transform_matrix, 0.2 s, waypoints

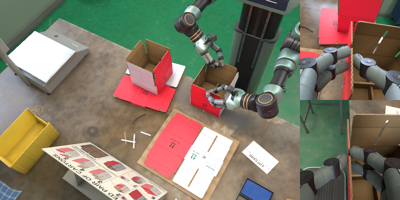R 211 -47 176, 7 79 -61, 99 0 11, 0, tips 0 -10 145, 12 8 146, -12 7 145. L 370 -11 176, -4 -90 -44, -99 0 10, 0, tips 0 10 144, 12 -7 146, -12 -9 146. Base. Camera 943 203 1151, -37 -36 -85, -55 83 -12
right matrix: -0.086 0.994 0.066 0.211 0.615 0.001 0.788 -0.047 0.784 0.108 -0.612 0.176; gripper: 0.000; thumb: 0.000 -0.010 0.145; index: 0.012 0.008 0.146; middle: -0.012 0.007 0.145
left matrix: 0.092 -0.995 -0.044 0.370 -0.439 0.000 -0.899 -0.011 0.894 0.102 -0.436 0.176; gripper: 0.000; thumb: 0.000 0.010 0.144; index: 0.012 -0.007 0.146; middle: -0.012 -0.009 0.146
base: 0.000 0.000 0.000

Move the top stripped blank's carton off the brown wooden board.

right matrix: -0.100 0.993 0.069 0.211 0.616 0.007 0.788 -0.053 0.782 0.121 -0.612 0.191; gripper: 0.006; thumb: 0.000 -0.013 0.145; index: 0.012 0.012 0.146; middle: -0.012 0.011 0.145
left matrix: 0.108 -0.993 -0.050 0.370 -0.442 -0.003 -0.897 -0.005 0.890 0.119 -0.440 0.189; gripper: 0.006; thumb: 0.000 0.013 0.144; index: 0.012 -0.011 0.146; middle: -0.012 -0.013 0.146
base: 0.000 -0.001 0.000
